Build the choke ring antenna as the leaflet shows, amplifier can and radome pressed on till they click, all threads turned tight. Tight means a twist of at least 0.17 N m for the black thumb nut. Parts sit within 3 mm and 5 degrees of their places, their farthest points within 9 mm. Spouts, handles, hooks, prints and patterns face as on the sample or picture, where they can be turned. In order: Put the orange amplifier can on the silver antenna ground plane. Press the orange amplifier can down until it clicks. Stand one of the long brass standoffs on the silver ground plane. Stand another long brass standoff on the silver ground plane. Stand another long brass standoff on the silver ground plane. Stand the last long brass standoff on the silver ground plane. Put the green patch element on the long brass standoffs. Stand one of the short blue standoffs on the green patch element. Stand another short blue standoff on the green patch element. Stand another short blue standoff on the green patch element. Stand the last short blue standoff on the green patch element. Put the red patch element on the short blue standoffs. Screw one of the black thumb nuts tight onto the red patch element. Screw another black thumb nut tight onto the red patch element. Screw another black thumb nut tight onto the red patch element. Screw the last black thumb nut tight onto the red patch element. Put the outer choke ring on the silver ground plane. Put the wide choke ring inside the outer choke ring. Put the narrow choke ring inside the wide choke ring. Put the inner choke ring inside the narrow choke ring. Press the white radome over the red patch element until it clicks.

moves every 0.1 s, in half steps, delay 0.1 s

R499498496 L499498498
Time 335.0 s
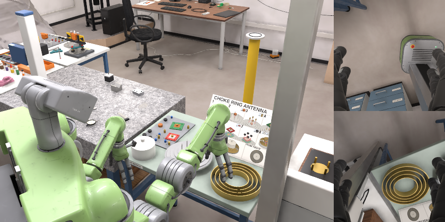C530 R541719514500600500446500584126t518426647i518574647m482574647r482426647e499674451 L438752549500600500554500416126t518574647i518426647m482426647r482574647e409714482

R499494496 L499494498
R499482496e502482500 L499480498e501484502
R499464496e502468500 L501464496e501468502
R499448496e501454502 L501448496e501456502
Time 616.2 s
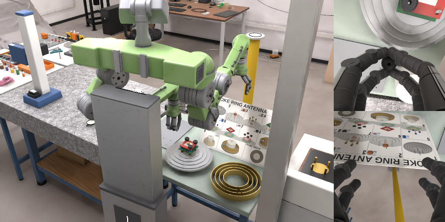C530 R586697646500600500412500547100t518442646i518558647m482558647r482442647e549657582 L502745629500600500460500408000t519504647i518492647m482495647r482506646e440699585

L527494426498416500500e499502494
L525496428498416500500e497500493
L523500427498418500500e497498495
L519500437500428500500e499498496
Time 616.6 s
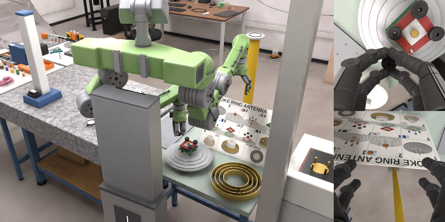C530 R586697646500600500412500547100t518442646i518558647m482558647r482442647e549657582 L509744612499600500524501403000t519504647i518492647m482495647r482506646e439699584

L514500450500444498500
L507498469499464498500
L501498486498484500500
hold
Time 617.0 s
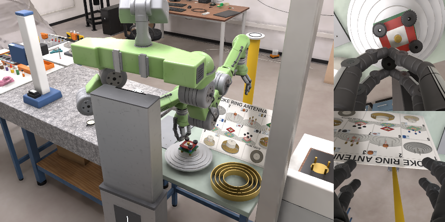C530 R586697646500600500412500547100t518442646i518558647m482558647r482442647e549657582 L511744604500600501555500416000t519504647i518492647m482495647r482506646e439698583

hold
L499514498
L499526498
L499530498
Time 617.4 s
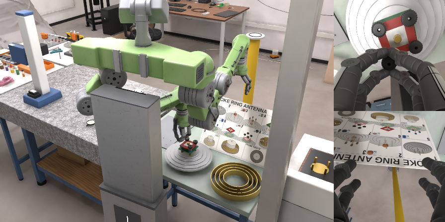C530 R586697646500600500412500547100t518442646i518558647m482558647r482442647e549657582 L511746603500600500556500417000t519504647i518492647m482495647r482506646e439698583

L498522500
L498518500
L498514500
L499510498
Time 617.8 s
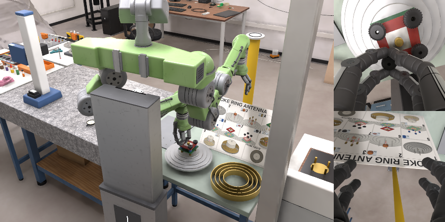C530 R586697646500600500412500547100t518442646i518558647m482558647r482442647e549657582 L511751604500600500556500417000t519504647i518492647m482495647r482506646e438700583

hold
Lt500495498i500507497m500507497r500493497
Lt500497498i500505498m500505498r500496498
hold
hold
Lr500495498
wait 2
Lt500493497i500510496m500510496r500490496
L499500498500502500500t500489495i500515493m500515492r500485493
L499500498500510500500t499488494i500518491m500518491r500483492
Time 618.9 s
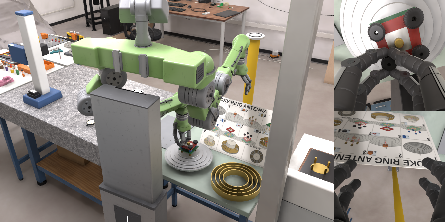C530 R586697646500600500412500547100t518442646i518558647m482558647r482442647e549657582 L511752603500600500556500417000t519504646i518492647m482495647r482507646e438701583

L499500498500522500500t499487493i500520490m500520489r500481490
L499500498500558498500t499485492i500523488m500523487r500478488
Re501498502 L499500498500596498500t500483491i500525486m500524486r500476487e504522501
L499500498500616500500t500482490i500526485m500526484r500475485
